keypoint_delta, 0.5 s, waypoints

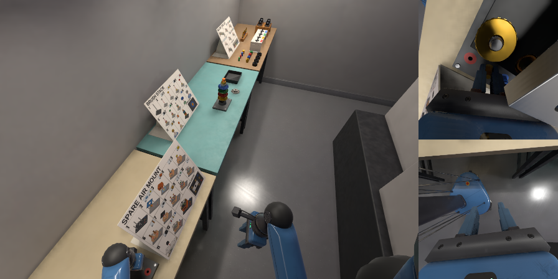R 121 752 208, -31 95 2, 20 5 98, 44. L -285 908 145, 0 100 5, -100 0 -6, 14. Base. Camera 1765, 0 74 67, 100 0 0

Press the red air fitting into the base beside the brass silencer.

R500500500 L500500500486500499514500501 B500500500
